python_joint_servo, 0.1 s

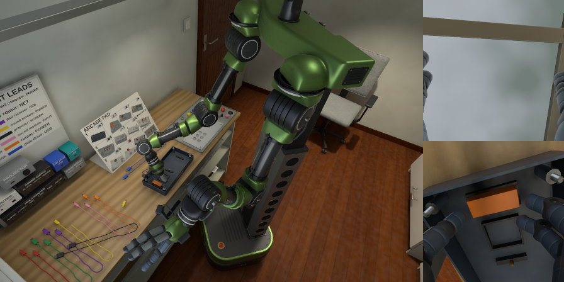R joints -11 18 59 35 -97 60, 507 -75 44, 0 0 -100, 63 -78 0, 56, tips 0 -37 145, 12 41 147, -12 32 146. L joints 29 8 133 0 -98 0, 565 488 504, 87 48 -13, -11 -6 -99, 126, tips 0 75 145, 12 -74 147, -12 -74 147. Torso joints 765. Base. Camera 484 739 1184, -21 -66 -72, -97 24 7
right.servo_j([-0.190, 0.316, 1.029, 0.605, -1.691, 1.046])
right.gripper.move(0.056)
right.move_thumb(0.000, -0.037, 0.145)
right.move_index(0.012, 0.041, 0.147)
right.move_middle(-0.012, 0.032, 0.146)
left.servo_j([0.506, 0.147, 2.313, 0.003, -1.711, -0.005])
left.gripper.move(0.126)
left.move_thumb(0.000, 0.075, 0.145)
left.move_index(0.012, -0.074, 0.147)
left.move_middle(-0.012, -0.074, 0.147)
torso.move(0.765)
base.move(0.000, 0.000, 0.000)

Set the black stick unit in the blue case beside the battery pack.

right.servo_j([-0.089, 0.165, 1.297, 0.650, -1.709, 1.224])
right.gripper.move(0.061)
right.move_thumb(0.000, -0.039, 0.145)
right.move_index(0.012, 0.040, 0.147)
right.move_middle(-0.012, 0.038, 0.146)
left.servo_j([0.506, 0.147, 2.315, 0.003, -1.712, -0.004])
